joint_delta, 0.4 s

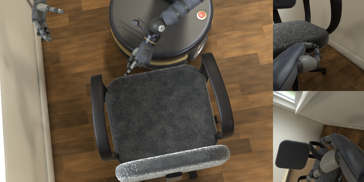R joints 15 24 4 123 -106 66 -97, 501 -126 767, 6 100 6, 92 -3 -39, 96, tips 15 -12 123, 21 106 124, 4 106 125, -13 107 122, -28 104 102. L joints -35 2 -19 116 -46 -26 84, 370 94 398, 49 -41 -77, -82 -52 -24, 0, tips 33 -78 95, 28 -111 121, 5 -40 64, -10 -38 59, -22 -37 55. Torso joints 356. Camera 880 701 2254, -22 -26 -94, -58 81 -9

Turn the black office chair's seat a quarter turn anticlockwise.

R500500500500500500500500 L511505489500501477515500t500500500i501499499m500500501r500500500l500500501
